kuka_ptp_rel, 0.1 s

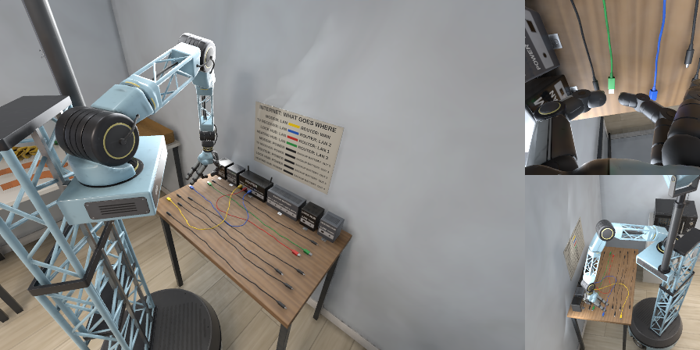R joints -56 68 12 95 -27 23 -119, 323 592 63, -4 -3 -100, -90 -43 5, 18, tips 0 -22 158, 30 125 157, 0 20 160, -30 125 156. Torso joints 769. Base. Camera 322 -640 881, 22 81 -55, 97 -23 5

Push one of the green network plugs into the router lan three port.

PTP_REL {A1 0.83, A2 1.15, A3 0.31, A4 -0.39, A5 -0.50, A6 -0.28, A7 -0.86}
GRIP(18.8)
